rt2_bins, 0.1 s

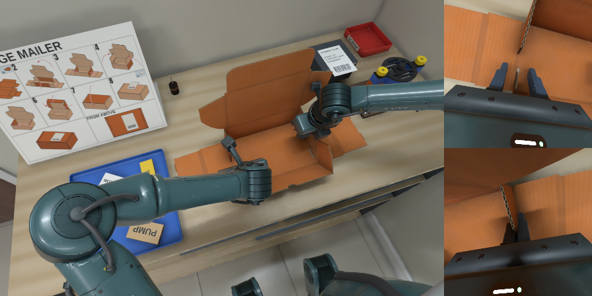R 508 -140 17, 20 0 -98, 0 -100 0, 2. L 456 84 31, 51 0 -86, 0 -100 0, 40. Base. Camera 196 174 678, 46 -10 -88, -29 -96 -5

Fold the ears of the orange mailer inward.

0 128 128 128 128 128 128 255 134 128 127 129 130 128 162 128 128 128
